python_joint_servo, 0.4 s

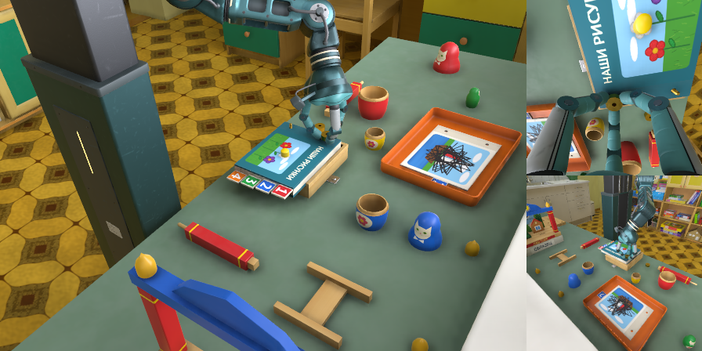R joints 56 4 73 -41 -70 -95, 211 -311 73, 0 0 -100, 62 78 1, 20, tips 0 -18 152, 16 9 151, -16 9 151. Torso joints 837. Base. Camera -541 -765 670, 59 51 -63, 61 -79 -7
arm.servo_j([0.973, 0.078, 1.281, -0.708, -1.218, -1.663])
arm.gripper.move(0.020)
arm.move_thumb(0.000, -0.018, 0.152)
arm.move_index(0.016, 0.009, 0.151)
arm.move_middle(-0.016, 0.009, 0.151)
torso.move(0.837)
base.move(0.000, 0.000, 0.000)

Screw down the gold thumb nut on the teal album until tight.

arm.servo_j([1.001, 0.296, 0.978, -0.555, -1.703, -0.921])
arm.gripper.move(0.005)
arm.move_thumb(0.000, -0.003, 0.145)
arm.move_index(-0.003, -0.002, 0.140)
arm.move_middle(0.003, -0.003, 0.140)
